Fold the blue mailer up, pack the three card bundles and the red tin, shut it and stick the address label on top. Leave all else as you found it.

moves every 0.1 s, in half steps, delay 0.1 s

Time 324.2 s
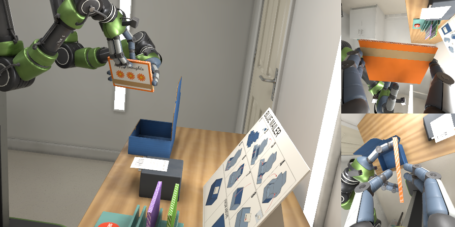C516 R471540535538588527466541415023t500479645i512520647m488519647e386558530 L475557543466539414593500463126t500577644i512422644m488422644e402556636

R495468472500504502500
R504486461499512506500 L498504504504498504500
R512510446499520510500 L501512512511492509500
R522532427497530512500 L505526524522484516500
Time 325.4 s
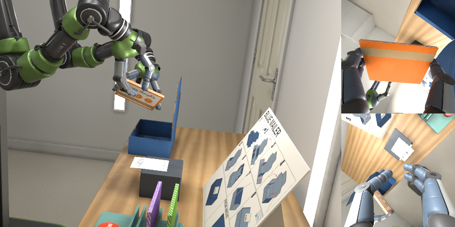C516 R483555494526596506421525444024t500479645i512520647m488520647e394554520 L479575557483567427591539515126t500577644i512423644m488423644e401556635

R536570365488552517500 L509560549551434523500
R535570363486550516500 L511558549550432519500
R535570363484550516500 L513558547550432513500
R533570364483548514500 L515558549549430509500
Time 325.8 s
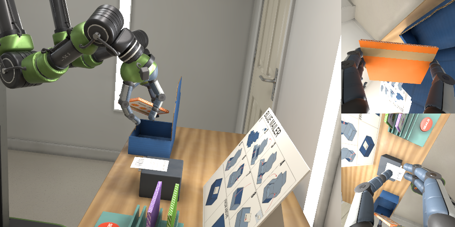C516 R489567471516599494406513469024t500479645i512520647m488520647e399551514 L482586565497584445570541558126t500577644i512423644m488423644e402556632

R531570364483548514500 L517554548549430505500
R528566368481546512500 L521550548548432501500
R525560379481540510500 L527544545548438497500
R519550399483534506500 L526536539542448495500
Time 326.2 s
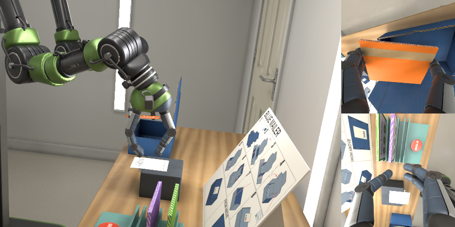C516 R494579447504599484400503496024t500479645i512520647m488520647e407545507 L485596574510595472538522590126t500577644i512423644m488423644e406553626

R514536424484524504500 L524524532532460497500
R509522451488516501500 L515514523522474498500
R503510475 L507506513
R499502492
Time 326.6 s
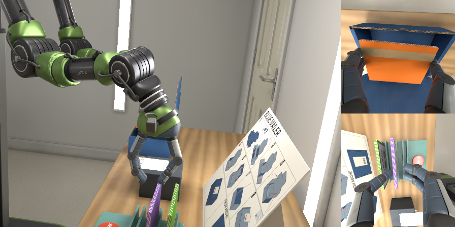C516 R497587432497597476401500512024t500479645i512520647m488520647e413539502 L490601580516599496513502599126t500577644i512423644m488423644e411550620

hold
hold
hold
R504506502 L500516502500500504500
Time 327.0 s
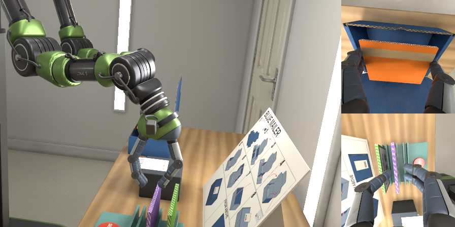C516 R497587431497597474401500513024t500479645i512520647m488520647e413539501 L490601580517599498511500599126t500577644i512423644m488423644e412549619

R508516501 L500536502501500508500
R508528501 L502562502502500514500
R504536502 L504576502502500516500
R500540502 L502572502502498514500
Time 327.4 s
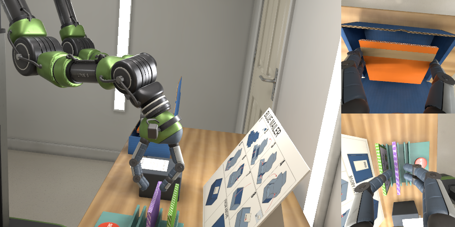C516 R498590431497597474401500513024t500479645i512520647m488520647e414538501 L490607580513599499511500599126t500577644i512423644m488423644e414548618

R498538502 L500560502499498510500t500482506i500512504
R496526502 L498546502499500506500
L498534502
R496502502 L498522502
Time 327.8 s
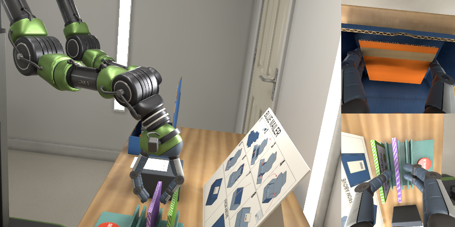C516 R499597431497597474401500513024t500479645i512520647m488520647e414538501 L491618580506600500511500599126t500577644i512423644m488423644e419545616

R496498502500502500500 L498510502500500500500
hold
R498498502 L498498502
hold
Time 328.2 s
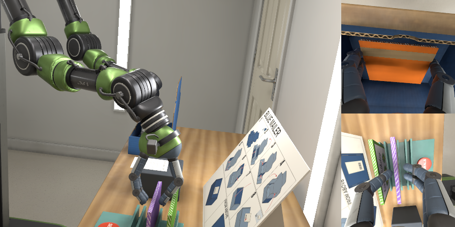C516 R498597431496597474401500514024t500479645i512520647m488520647e414538501 L491621580505600500511500599126t500577644i512423644m488423644e420544615

hold
Rt500504500i500494499m500495500 Lt500491504i500506503m500507503
Lt500501500i500500501m500500501
Rt500504501i500494500m500495500 Lt500501500i500499499m500498499
Rt500504500i500495500m500494500 Lt500503499i500498498m500498498
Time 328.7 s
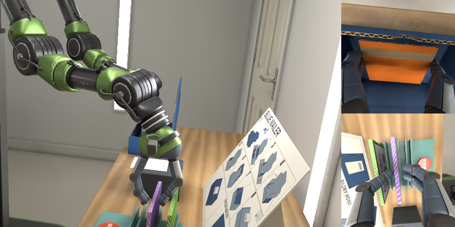C516 R498597431496597475401500514018t500482645i512516647m488517647e414538501 L491621580505600500511500599126t500578644i512421644m488422644e420544615

Rt500505500i500495500m500495500 Lt500507496i500494496m500494496
Rt500506500i500495500m500494500 Lt500510494i500490494m500491494
Rt500505500i500495500m500494500 Lt500507495i500493496m500494496
Rt500501500i500495500m500494500 Li500497498m500497498
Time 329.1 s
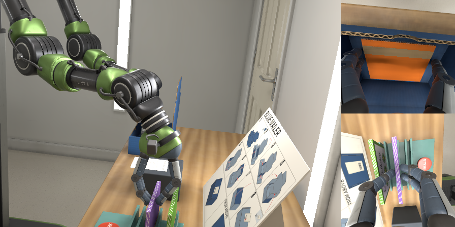C516 R498597431496597475401500514007t500487646i512511647m488511647e414538501 L491621580505600500511500599126t500584640i512417641m488417641e420544615

Rt500504498i500497498m500496498
Rt500512494i500492496m500492496
Rt500520490i500488494m500488493
Rt500520490i500486494m500486493
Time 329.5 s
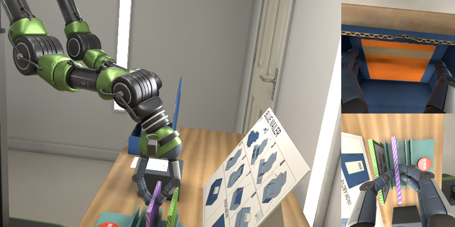C516 R498597431496597475401500514005t500487646i512509647m488509647e414538501 L491621580505600500511500599126t500588638i512414639m488414639e420544615

L498486502500500498500
Rt500518491i500486493 L496466502499500494500
L494440503499500488500t500499500
L492418503498500484500
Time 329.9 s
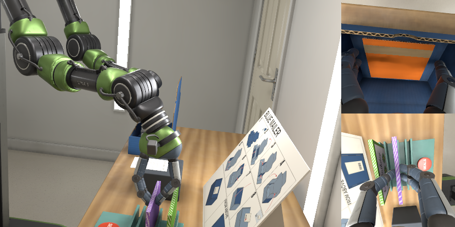C516 R498597431496597475401500514003t500489645i512509646m488509646e414538501 L491619580506600500511500599126t500588638i512414639m488414639e419545616

R498482502 L492412503496502484500
R498460502 L494422501495504489500
R498440504 L496438496489510493500
R497428508500498500500 L499452490482520500500
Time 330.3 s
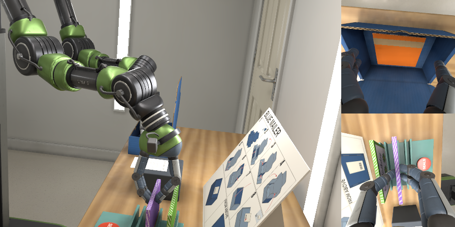C516 R498595431496597475401500514003t500489645i512509646m488509646e414538501 L490606580515599498512501599126t500587638i512414639m488414639e413549619

R494432521502494500500 L498458482473532507500
R492442539506488497500 L499454476461546510500
R485450568510480495500 L497448470455558509500
R478450597511470493500 L495444468450564505500
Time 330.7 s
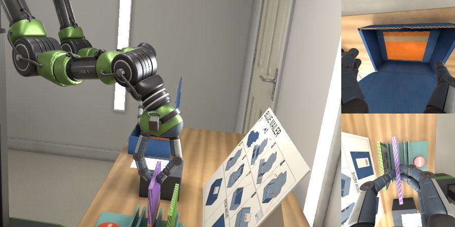C516 R498585433498597475401500511003t500489645i512509646m488509646e413539502 L490598577511598482527515595126t500587638i512414639m488414639e411551623

R471446624513462491500 L493440469448566500500
R467442640515456488500 L491440471447566496500
R464440647515452488500 L489438471447566490500
R462438649515448486500 L487436469446564486500
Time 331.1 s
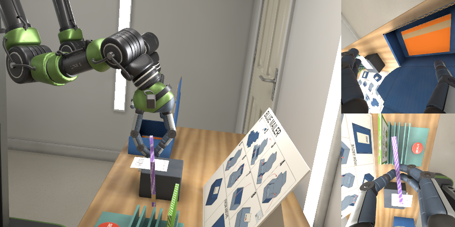C516 R494576451507598482400505492003t500489645i512509646m488509646e406546509 L489589570496588453558540571126t500587638i512414639m488414639e409553629

R462436649512448485500 L483436470445562480500
R460436651512446485500 L483434470445560476500
R458436651512446485500 L479434470444558470500
R456436650510446483500 L479430470444554466500
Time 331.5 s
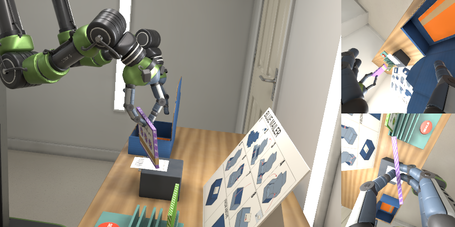C516 R489566476519598493408515464003t500489645i512509646m488509646e397552517 L486578564482572433582549530126t500587638i512414639m488414639e407554633

R456436650510446483500 L477428470444552462500
R454436648510444481500 L477428470443548458500
R454436648510444481500 L477428470445542458500
R454436646510442479500 L477432470447536457500
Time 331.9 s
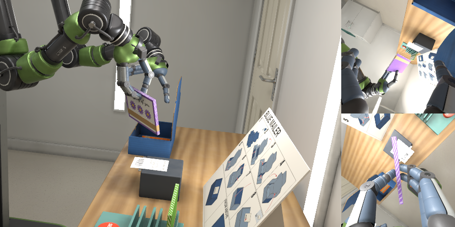C516 R482556501529596505425526439003t500489645i512509646m488509646e391556524 L482566558472553420594533489126t500587638i512414639m488414639e405555637

R455440640508444479500 L479442474456528463500
R456444630508448481500 L482456482465520472500
R462452609506456483500 L487470489476512482500
R471462582507468487500 L491482495
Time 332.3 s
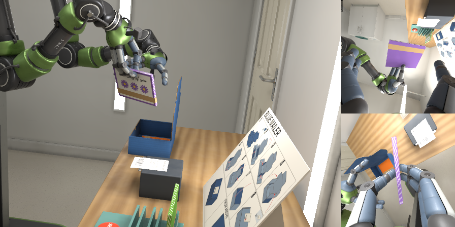C516 R475546524537591519451536420003t500489645i512509646m488509646e386557528 L479556554467538414594506466126t500587638i512414639m488414639e403556638

R482476554505478491500 L496492498494502497500
Rt500517492m500485493
R495494513
hold
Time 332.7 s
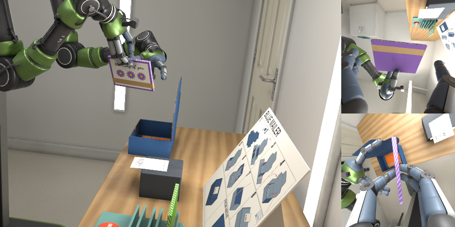C516 R471541535539588526466540415003t500489645i512509646m488509646e385558530 L478554553466534412593500464126t500587638i512414639m488414639e403556638

hold
hold
L493498491504500498500
L489498477508500495500
L484500464507502493500
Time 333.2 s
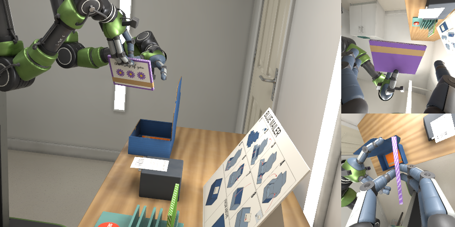C516 R471541536539588527467541415003t500489645i512509646m488509646e385558530 L478554553466535413593500464126t500587638i512414639m488414639e403556638

L481504458506502495500
L482508460
L482508464
L487506477
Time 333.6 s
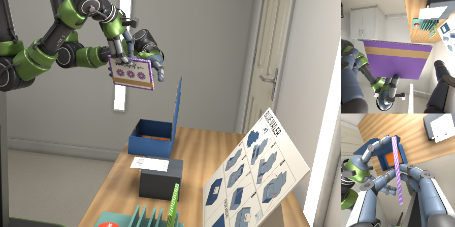C516 R471541536539588527467541415003t500489645i512509646m488509646e386558530 L476555546466539414593499463126t500587638i512414639m488414639e403556636

L493502489
hold
hold
hold
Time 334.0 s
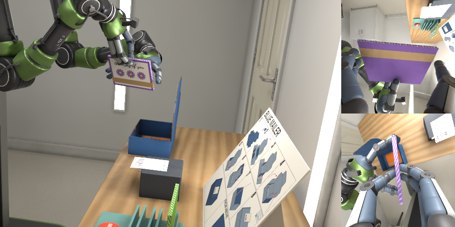C516 R471541536539588527467541415003t500489645i512509646m488509646e386558530 L475556543466539414593499463126t500587638i512414639m488414639e402556636

Lt500498502i500504503m500503503
hold
Li500505503m500504503
Lt500496503i500505504m500507504
Lt500496503i500505503m500507504
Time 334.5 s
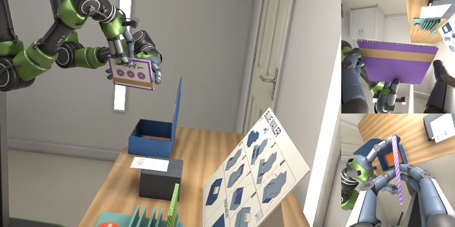C516 R471541536539588527467541415003t500489645i512509646m488509646e386558530 L475556543466539414593499463126t500585639i512418642m488417642e402556635

Lt500496503i500505503m500506503
Lt500495503i500508503m500501500
Lt500494504i500502501
Lt500496502i500503501m500503501
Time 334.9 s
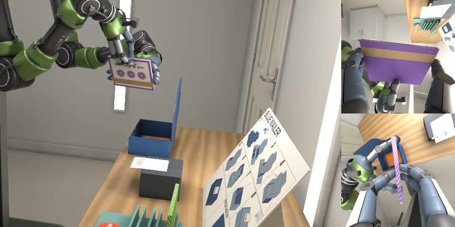C516 R471541536539588527467541415003t500489645i512509646m488509646e386558530 L474556543466539414593499463126t500581643i512422645m488422644e402556636

Lt500490504i500508503m500510504
Lt500484505i500515505m500515506
Lt500482506i500516506m500517506
hold
hold
Li500516505
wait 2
Rt500508496i500493497m500492496
Rt500499500i500499500m500499500
Rt500498500i500501500m500501500
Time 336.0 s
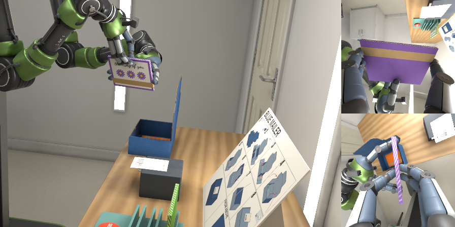C516 R471541536539588527467541415004t500489645i512509646m488509646e386558530 L475556543466539414593499463126t500578644i512423645m488423645e402556636

Rt500498500i500503500m500503500
Rt500497500i500504500m500504500
Rt500493500i500509500m500510500
Rm500508500
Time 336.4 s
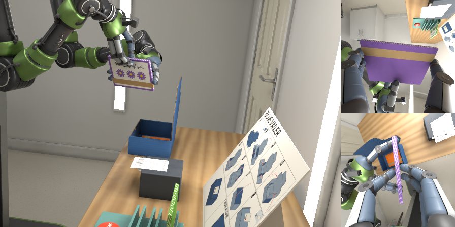C516 R471541536539588527467541415010t500485645i512512646m488513647e386558530 L475556543466539414593499463126t500578644i512423645m488423645e402556636

hold
hold
hold
R496490496
R493472489
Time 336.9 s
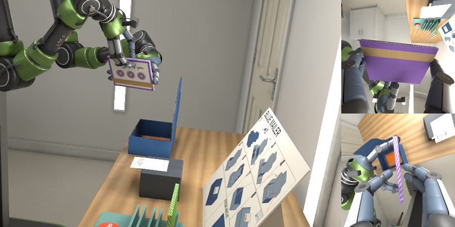C516 R471541536539588527467541415023t500480645i512519646m488520647e386558530 L475556543466539414593499463126t500578644i512423645m488423645e402556635

R492462479500502502500 Lt500484505m500517505
R497468472500504502500
R506488461499512506500 L500504504504496502500
R518512446497520510500 L501512512511492509500
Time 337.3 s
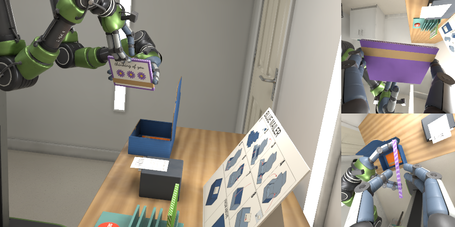C516 R471536533538588527466541415023t500480645i512519646m488520647e389557527 L475556543466539414593499463126t500579643i512424645m488424645e402556635

R532532424498530514500 L505526524522482518500
R544550401498540516500 L508542535533474527500
R550562384496548521500 L513554543542462532500
R553568374494552521500 L515564549548454537500
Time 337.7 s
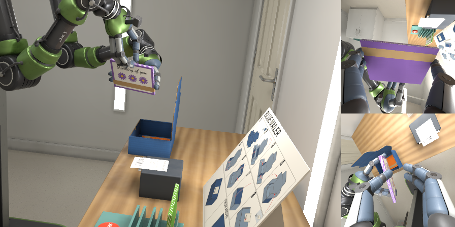C516 R475540521535591521451537421023t500479645i512519646m488520647e392555525 L476560546470545416595510471126t500579643i512424645m488424645e402556636

R554570367492552521500 L514566553550446537500
R554570365492552521500 L514568553552442537500
R554570365492552519500 L512566553552440533500i500514505m500514505
R552570366490552519500 L512564551550436531500
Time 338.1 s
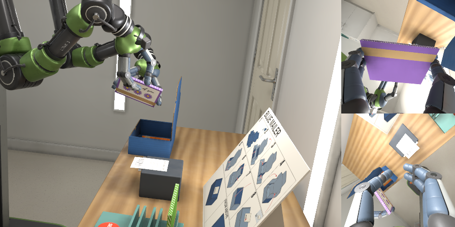C516 R484552499528596509426527439023t500479645i512519646m488520647e396553520 L478571554481562424594535505126t500579643i512424645m488424645e400557636

R552570364488552517500 L510562551549434527500
R550570364488552517500 L510560551549432523500
R550570364486550516500 L511560549548432519500
R548570364486550516500 L511558549550430515500
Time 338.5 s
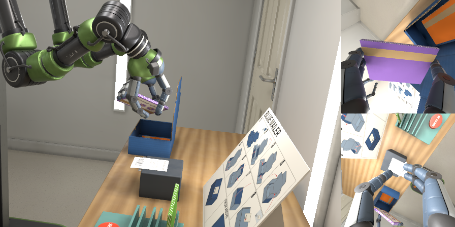C516 R493564476518598498409516462023t500479645i512519646m488520647e402549514 L481583563495579439577542548126t500579643i512424645m488424645e401556633

R547568362483550514500 L515558549549430511500
R545568362481548514500 L519556548549430507500
R540566367479546512500 L523552548549432503500
R535560376479540508500 L527546545548438499500
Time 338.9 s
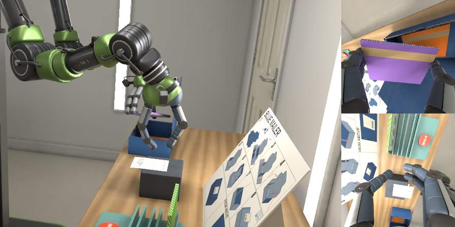C516 R501576452506599488401504489023t500480645i512519646m488520647e412542506 L484593572508593465547528584126t500579643i512424645m488424645e404554628

R527550396480534504500 L526538539542448497500
R519536419482526502500 L522526532532460497500
R511522449486516502500 L515516523522474498500
hold
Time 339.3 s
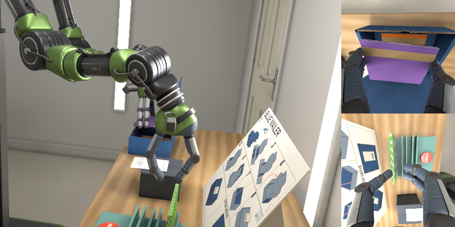C516 R506586433497597478400499510023t500480645i512519646m488520647e420533499 L489601579516598492517505598126t500579643i512424645m488424645e410550621

R501500492
L498498504
hold
R498498502
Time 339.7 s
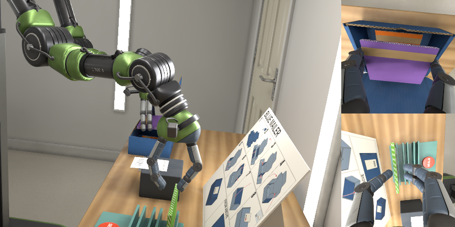C516 R507587430496597475401499513023t500480645i512519646m488520647e422531498 L490601580517599498511500599126t500579643i512424645m488424645e412549620

R498500502 L498502502
R502506502 L500516502500500504500
R506516503 L500534502501500508500
R506526503 L504558502502500514500
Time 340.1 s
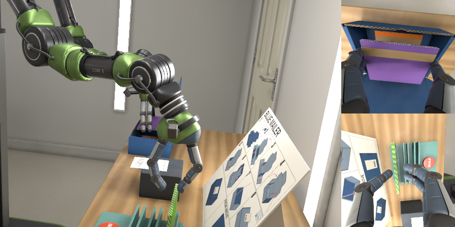C516 R507588429496597474401500513023t500480645i512519646m488520647e422531498 L490603580516599499511500599126t500579643i512424645m488424645e412549619

R504536502 L504572502502500516500
R500540502 L504570502500500516500
R498538502 L502558502499500512500
R496526502 L500544502
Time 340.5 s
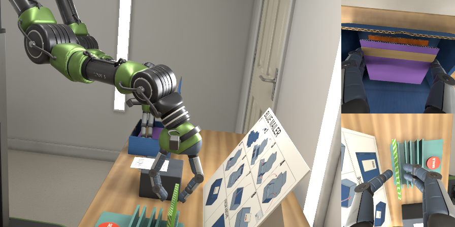C516 R509595429496597474401499513023t500480645i512519646m488520647e423529497 L491615580507600500511500599126t500579643i512424645m488424645e417546617

L498534502
L496522502
hold
hold
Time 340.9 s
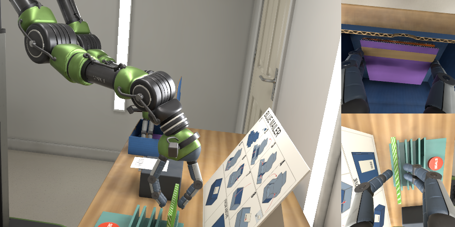C516 R508597429496597474401500513023t500480645i512519646m488520647e423529497 L491620580505600499511500599126t500579643i512424645m488424645e420544615

hold
Rt500503500i500496500m500495500 Lt500487505i500510504m500512504
Rt500504500 Lt500496502i500503502m500504502
Rm500495500 Lt500501500i500499500m500499500
Rt500504501i500496501m500495500 Lt500502499i500498499m500498499
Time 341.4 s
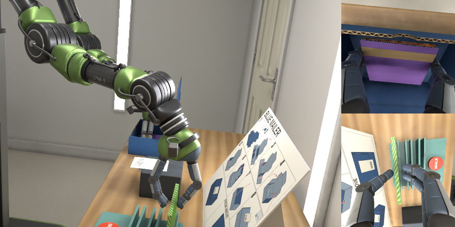C516 R508597429496597474401500513017t500482645i512516646m488516647e424529497 L491620580505600499511501599126t500579643i512423645m488423645e420544616

Rt500504501i500496501m500495500 Lt500503498i500497498m500497498
Rt500504500i500495500m500495500 Lt500504497i500496497m500496497
Rt500506500i500494500m500494500 Lt500506496i500493495m500493495
Rt500506500i500494500m500494500 Lt500504498
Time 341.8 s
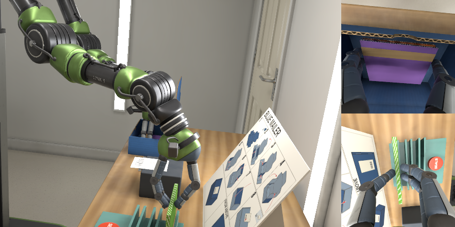C516 R508597429496597474401500513008t500486646i512512647m488511647e424529497 L491621580505600499511500599126t500583640i512419643m488420643e420544615

Rt500501500i500494500m500499500 Lt500503499
Rt500505498i500496498m500496498 Lt500501499
Rt500512494i500491495m500490495
Rt500519490i500487493m500485493 Lm500499500
Rt500520490i500486493m500485493 L498494502t500501500
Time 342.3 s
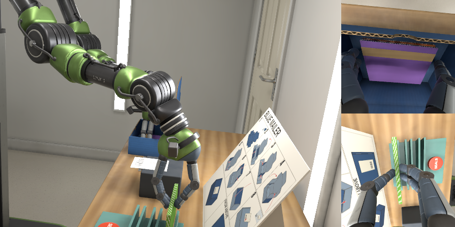C516 R508597429496597474401500513004t500488646i512509647m488509647e423529497 L491620580505600499511500599126t500587638i512414639m488415639e420544615

Ri500485493m500485493 L496474502500500496500
L494450503499500490500
L492424503498500484500
R498492502 L492408503498500482500
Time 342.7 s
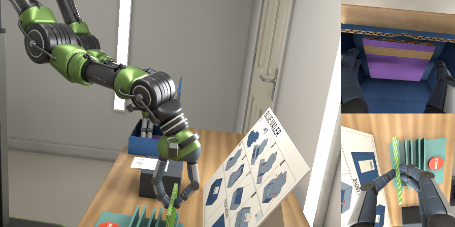C516 R508597429496597474401499513003t500489645i512509647m488509647e424529497 L491617580507600499511500599126t500588638i512414639m488414639e418546616

R498472502 L494416501495504487500
R498448504 L496432496489510493500
R497430506 L497448488480524500500
R495426513502498500500 L498454480468536505500
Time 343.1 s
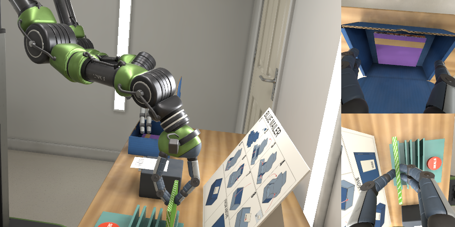C516 R508594429496597474401500513003t500489645i512509647m488509647e423529497 L490604580515599496513502599126t500588638i512414639m488414639e412549620

R489436531504492500500 L497450474456552507500
R486448556508484497500 L497444468448562506500
R475452589511474495500 L492438467446568502500
R466450616515464492500 L490434467443570498500
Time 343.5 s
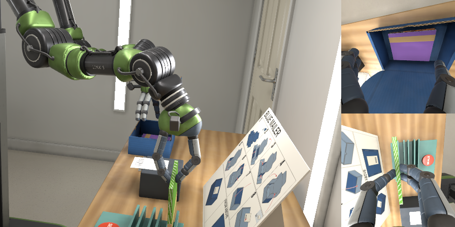C516 R508584433498597476400500509003t500489645i512509647m488509647e420533499 L490596575507596472537524590126t500588638i512414639m488414639e410552625

R459444637517458490500 L488432467445570492500
R454440648517452488500 L486432467444570486500
R450438650517450488500 L484430467443568478500
R446438651515448486500 L482428468443566474500
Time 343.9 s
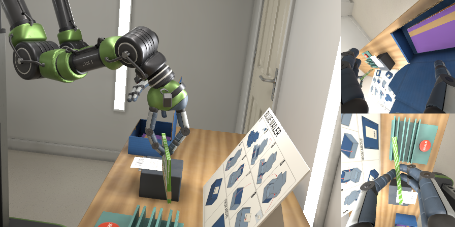C516 R502575454508599485401506488003t500489645i512509647m488509647e411543508 L488585568492582444569546556126t500588638i512414639m488414639e408554631

R446438651512448485500 L478428468442564468500
R444438651512448483500 L478426466440562464500
R442436651512448483500 L474424467439558460500
R442436649510446483500 L474422467439552456500
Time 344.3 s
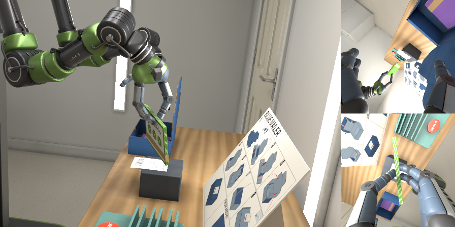C516 R494565479520598495410516460003t500489645i512509647m488509647e401551516 L484573561478563426590543510126t500588638i512414639m488414639e405555636

R440436649510444481500 L474424467443544454500
R440436647510444479500 L477430470447538455500
R438436648510444479500 L479442476456528465500
R439438645508446479500 L484456482467520473500
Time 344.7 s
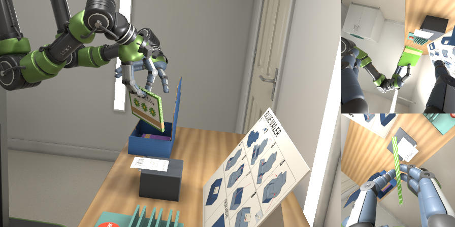C516 R484554504530595507428528436003t500489645i512509647m488509647e393555523 L480560555469544416595516473126t500588638i512414639m488414639e403556638

R442440635508448479500 L489474491478510484500
R447446622506452481500 L494486497
R456458597506462485500
R467470570505472489500
